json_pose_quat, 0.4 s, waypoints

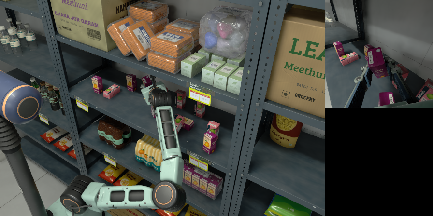R 556 81 1272, 61 72 -33, 79 -55 27, 34. Base. Camera -366 -681 2021, 65 48 -59, 59 -81 -1
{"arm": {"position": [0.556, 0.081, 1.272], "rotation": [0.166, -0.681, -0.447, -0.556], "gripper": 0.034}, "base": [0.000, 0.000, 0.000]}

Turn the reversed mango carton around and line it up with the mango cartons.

{"arm": {"position": [0.542, 0.107, 1.237], "rotation": [0.259, -0.662, -0.556, -0.431], "gripper": 0.032}}
